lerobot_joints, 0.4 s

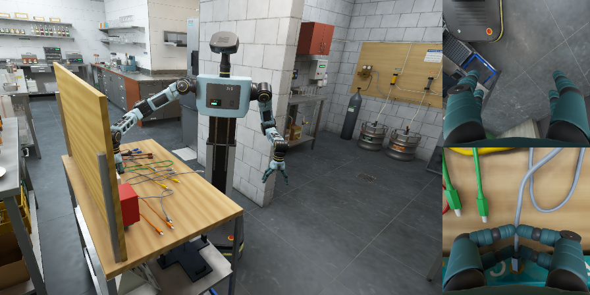R joints 16 60 -21 72 62 -79 -47, 428 -527 881, 1 -2 -100, 76 65 -1, 0, tips 19 -8 109, 19 7 108, -19 9 109, -19 -9 109. L joints -29 14 13 121 18 -95 -94, 270 340 834, 0 0 -100, 0 100 0, 112, tips 19 66 131, 19 -66 131, -19 -66 131, -19 66 131. Torso joints 815. Base. Camera 1507 61 1540, -92 -3 -39, -6 100 5
{"right_j1.pos": 16.1, "right_j2.pos": 59.9, "right_j3.pos": -20.8, "right_j4.pos": 71.5, "right_j5.pos": 62.1, "right_j6.pos": -78.8, "right_j7.pos": -46.5, "right_grip.pos": 0, "right_thumb_x.pos": 18.6, "right_thumb_y.pos": -7.7, "right_thumb_z.pos": 108.6, "right_index_x.pos": 18.6, "right_index_y.pos": 7.5, "right_index_z.pos": 107.7, "right_middle_x.pos": -18.6, "right_middle_y.pos": 9.2, "right_middle_z.pos": 109.1, "right_ring_x.pos": -18.6, "right_ring_y.pos": -9.0, "right_ring_z.pos": 108.9, "left_j1.pos": -28.7, "left_j2.pos": 13.9, "left_j3.pos": 13.5, "left_j4.pos": 120.8, "left_j5.pos": 18.4, "left_j6.pos": -94.6, "left_j7.pos": -94.1, "left_grip.pos": 100, "left_thumb_x.pos": 18.6, "left_thumb_y.pos": 66.0, "left_thumb_z.pos": 131.1, "left_index_x.pos": 18.6, "left_index_y.pos": -66.1, "left_index_z.pos": 131.1, "left_middle_x.pos": -18.6, "left_middle_y.pos": -66.1, "left_middle_z.pos": 131.1, "left_ring_x.pos": -18.6, "left_ring_y.pos": 66.0, "left_ring_z.pos": 131.1, "t1.pos": 814.8, "forward.pos": 0.0, "left.pos": 0.0, "turn_left.pos": 0.0}

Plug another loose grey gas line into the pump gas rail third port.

{"right_j1.pos": 14.3, "right_j2.pos": 60.7, "right_j3.pos": -20.2, "right_j4.pos": 73.8, "right_j5.pos": 62.8, "right_j6.pos": -78.9, "right_j7.pos": -45.3, "right_grip.pos": 0, "right_thumb_x.pos": 18.6, "right_thumb_y.pos": 7.0, "right_thumb_z.pos": 94.9, "right_index_x.pos": 18.6, "right_index_y.pos": -12.3, "right_index_z.pos": 87.6, "right_middle_x.pos": -18.6, "right_middle_y.pos": -12.5, "right_middle_z.pos": 86.7, "right_ring_x.pos": -18.6, "right_ring_y.pos": 12.7, "right_ring_z.pos": 86.5, "left_j1.pos": -28.7, "left_j2.pos": 13.9, "left_j3.pos": 13.5, "left_j4.pos": 120.9, "left_j5.pos": 18.4, "left_j6.pos": -94.6, "left_j7.pos": -94.1, "left_grip.pos": 100, "left_thumb_x.pos": 18.6, "left_thumb_y.pos": 66.1, "left_thumb_z.pos": 131.0, "left_index_x.pos": 18.6, "left_index_y.pos": -66.1, "left_index_z.pos": 131.0, "left_middle_x.pos": -18.6, "left_middle_y.pos": -66.1, "left_middle_z.pos": 131.0, "left_ring_x.pos": -18.6, "left_ring_y.pos": 66.1, "left_ring_z.pos": 131.0, "t1.pos": 814.7, "forward.pos": 0.0, "left.pos": 0.1, "turn_left.pos": 0.0}
